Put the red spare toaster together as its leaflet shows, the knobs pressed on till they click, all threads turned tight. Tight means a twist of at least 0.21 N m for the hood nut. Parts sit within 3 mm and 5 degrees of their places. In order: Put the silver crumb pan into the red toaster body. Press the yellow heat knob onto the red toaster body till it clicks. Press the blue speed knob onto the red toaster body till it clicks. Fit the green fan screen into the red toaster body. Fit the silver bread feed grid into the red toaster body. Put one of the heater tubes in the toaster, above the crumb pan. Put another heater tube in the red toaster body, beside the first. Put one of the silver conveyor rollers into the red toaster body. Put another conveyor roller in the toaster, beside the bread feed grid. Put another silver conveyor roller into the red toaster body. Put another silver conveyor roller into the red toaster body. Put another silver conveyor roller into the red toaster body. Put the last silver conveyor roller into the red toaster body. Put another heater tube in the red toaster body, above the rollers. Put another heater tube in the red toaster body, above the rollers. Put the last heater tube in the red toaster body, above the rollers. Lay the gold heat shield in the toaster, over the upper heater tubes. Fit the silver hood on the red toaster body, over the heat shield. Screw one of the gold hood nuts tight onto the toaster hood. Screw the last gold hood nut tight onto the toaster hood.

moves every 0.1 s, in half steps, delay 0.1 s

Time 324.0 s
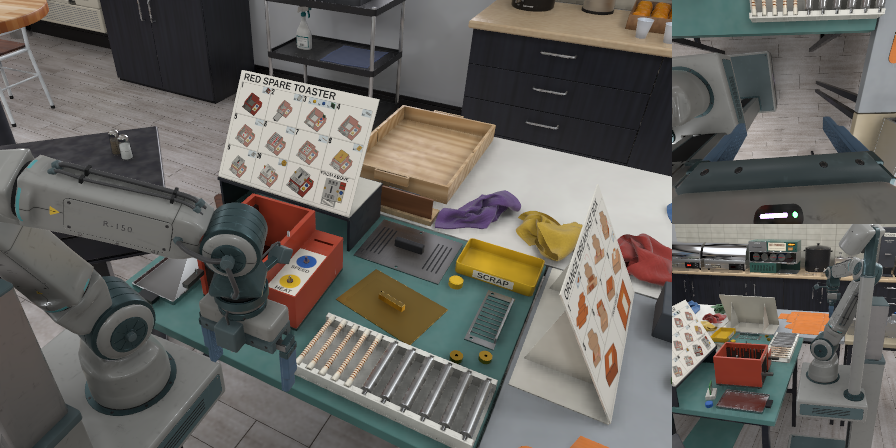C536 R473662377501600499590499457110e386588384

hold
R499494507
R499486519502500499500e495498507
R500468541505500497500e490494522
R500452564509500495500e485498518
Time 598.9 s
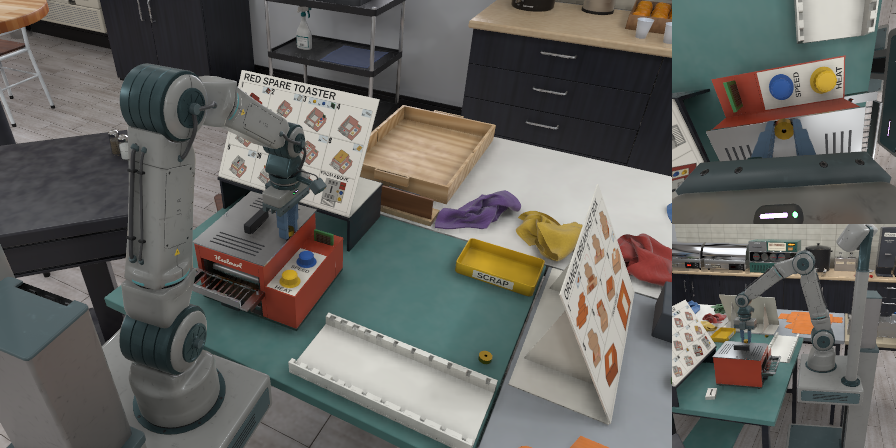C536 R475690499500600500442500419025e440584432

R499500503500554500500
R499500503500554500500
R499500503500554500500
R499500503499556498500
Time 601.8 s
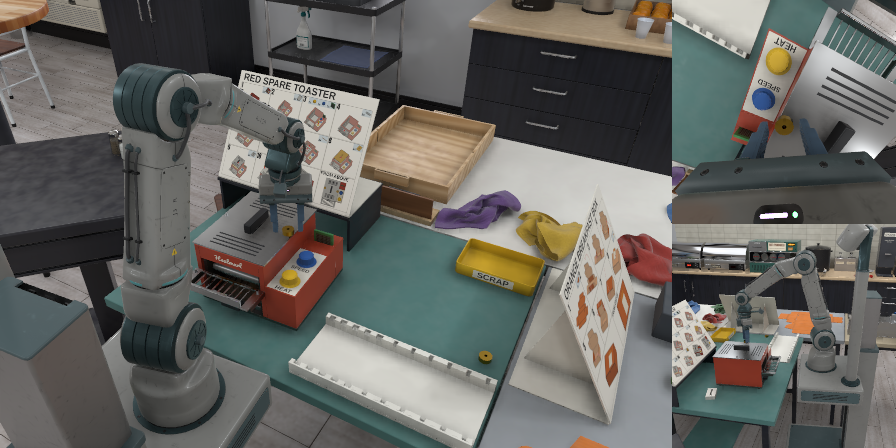C536 R476684498500600500400500492044e438583430

R535452485500476500500
R549482477500470500503
R564512471500466500500
R573530463500464500500
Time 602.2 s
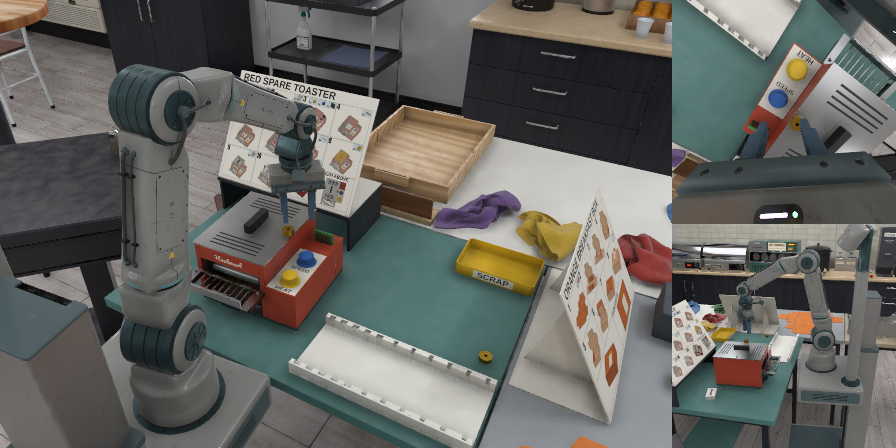C536 R485679494501600500404501472047e440583428

R579538457500462500500
R580540459500462500500
R580538459500462500500
R580538459500462500500
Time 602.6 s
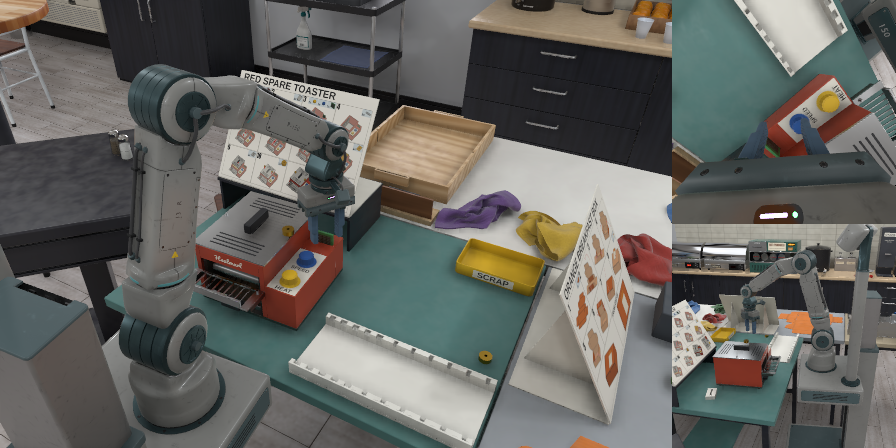C536 R503688484500600500416500445047e446584432

R581538461500460500500
R578538460500460500500
R578540460502460499500
R580538459502462499500
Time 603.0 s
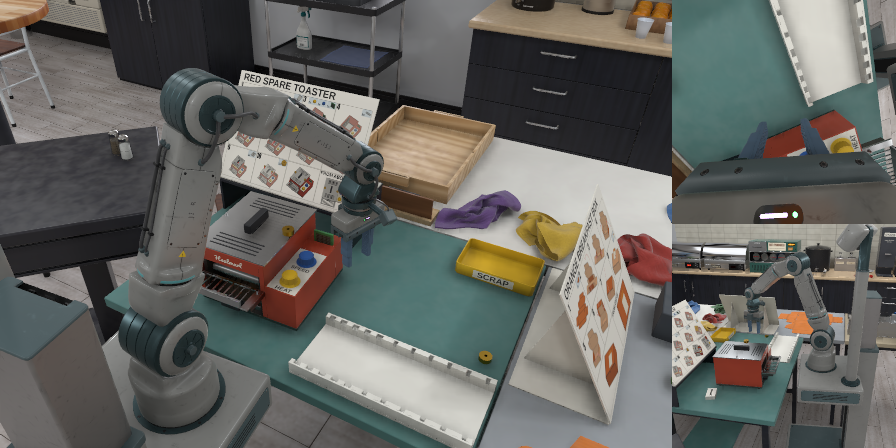C536 R517695477500600500432500426047e455588436

R580538459501462497500
R580538459499462498500
R578538460500460500500
R580540459500460500500
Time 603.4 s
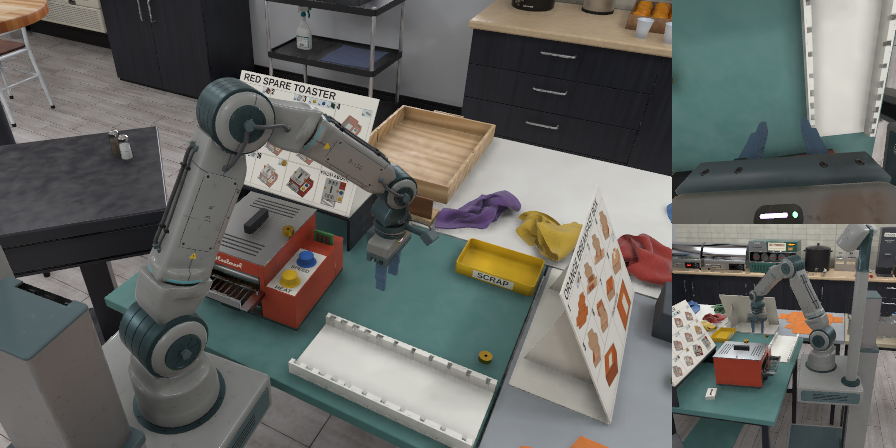C536 R534703469500600500455500411047e468593439

R580540459500462500500
R580538459501462497500
R578538460501462497500
R580538459500460500500
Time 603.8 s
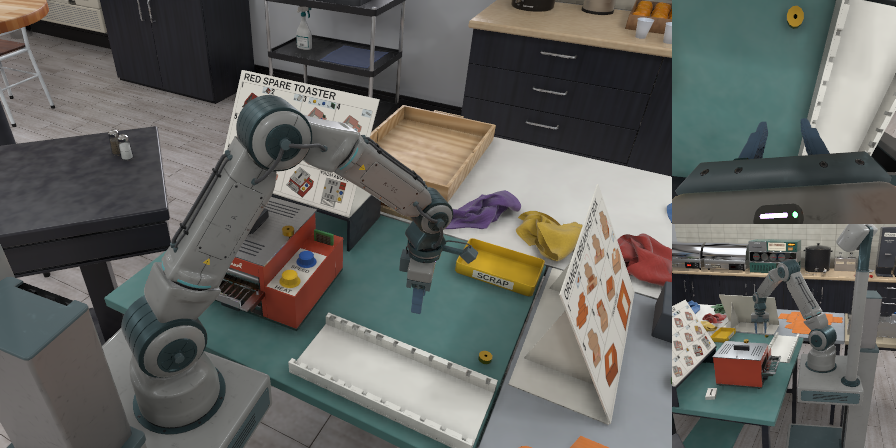C536 R550711460501600500481500402047e481600438

R580538459500460500500e571544475
R580538459500462500500
R580538459501462497500
R578538460501462497500
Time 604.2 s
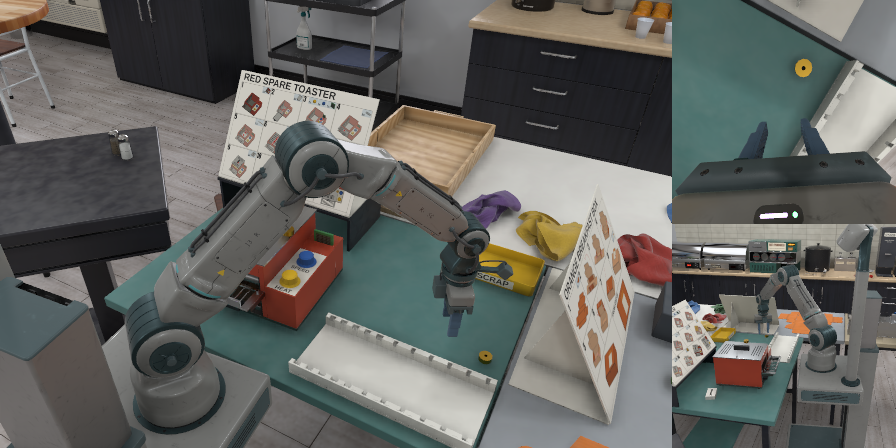C536 R566719452500600500508500400047e496610433

R573536463502466499500
R564530466500470500500
R546522476500478500500
R529514486499486498500
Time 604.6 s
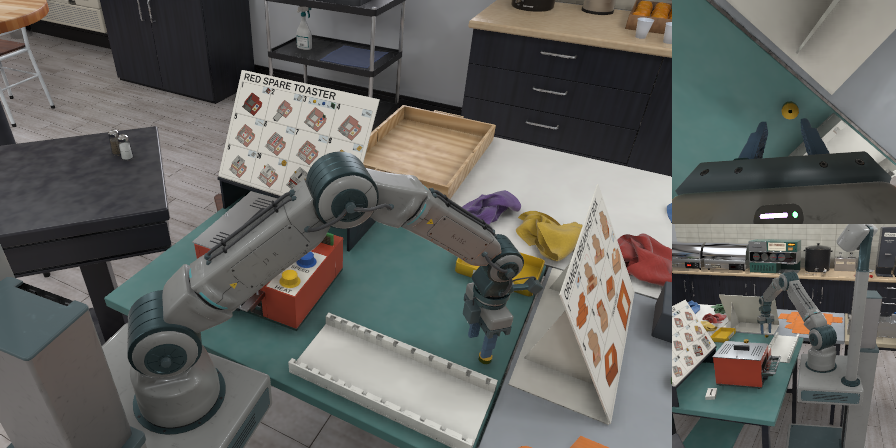C536 R579725445500600500529500404047e506620428

R515506494501492497500
hold
R499500498500500500500
hold
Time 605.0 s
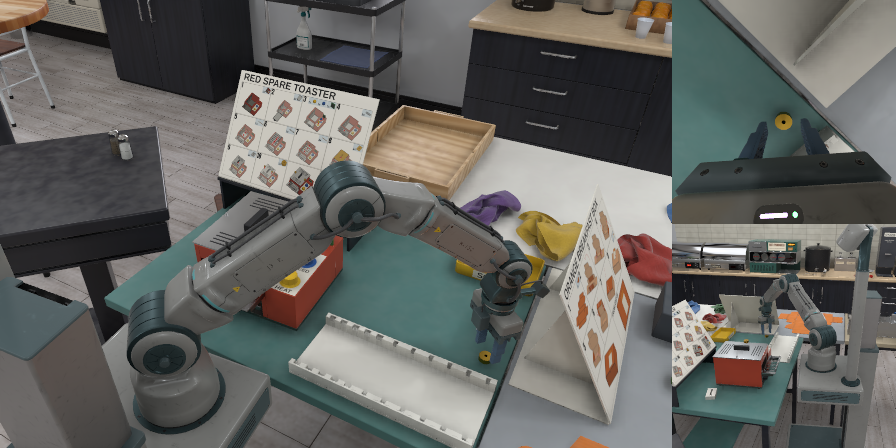C536 R581726444501600500533500405047e507621428

hold
R500500500
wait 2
R500504500500490500500
R499506498500478500500
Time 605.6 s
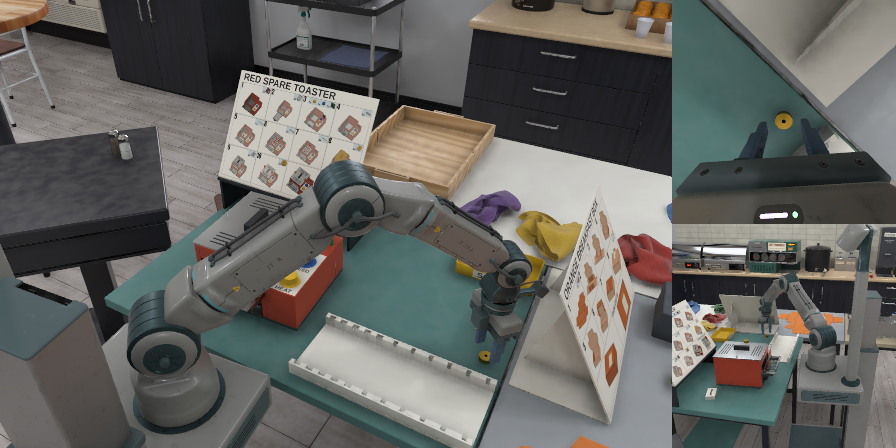C536 R581726444501600500535500406047e507621428

R501508497500470500500
R499510498500470500500
R499516498500480500500
R499522498
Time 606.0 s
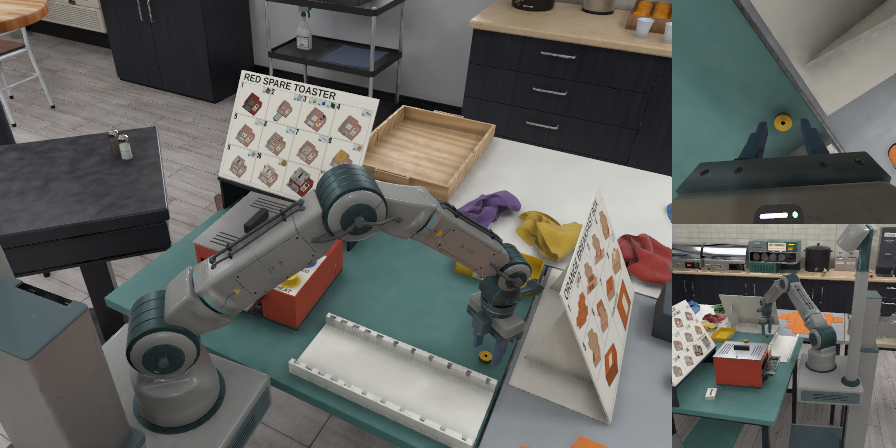C536 R581729444501600500551500414047e508622426

R500522500
R500520500
R500512500
R500506500
